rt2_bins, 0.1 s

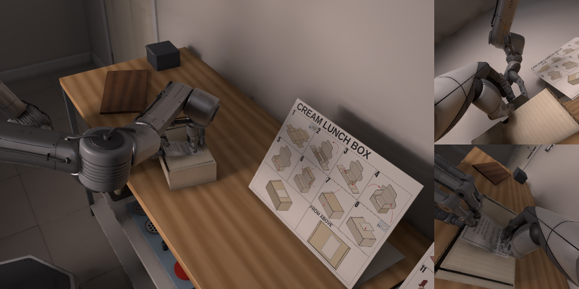R 714 -62 91, 1 0 -100, 18 98 0, 7, tips 17 40 134, 25 64 135, 7 63 135, -11 64 131. L 617 -58 105, 94 4 -34, -34 6 -94, 23, tips 15 -29 134, 25 -69 135, 7 -69 135, -12 -70 131. Base. Camera 418 -1110 920, 26 75 -60, 94 -33 0

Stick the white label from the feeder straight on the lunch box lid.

0 128 128 128 128 128 128 224 127 127 127 128 128 128 127 128 127 128 128 128 122 128 136 128 128 128 189 128 128 128 128 128 128 128 128 128 128 128 128 128 128 128
